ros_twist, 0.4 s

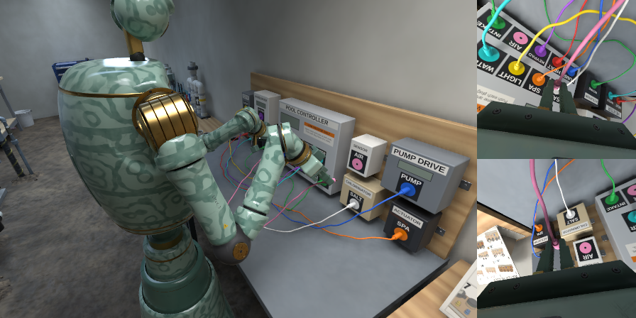R 459 -296 235, 67 -21 -72, 29 96 -1, 12. L 516 57 196, 69 14 -71, -36 92 -17, 12. Base. Camera -37 -734 655, 38 79 -48, 89 -46 -6

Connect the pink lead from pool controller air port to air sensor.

right_twist: {linear: {x: 0.130, y: 0.014, z: 0.019}, angular: {x: 0.02, y: -0.01, z: 0.40}}
right_gripper: {position: 0.000}
left_twist: {linear: {x: 0.070, y: -0.145, z: -0.088}, angular: {x: -0.06, y: -0.04, z: -0.49}}
left_gripper: {position: 0.000}
cmd_vel: {linear: {x: 0.000, y: 0.000}, angular: {z: 0.000}}
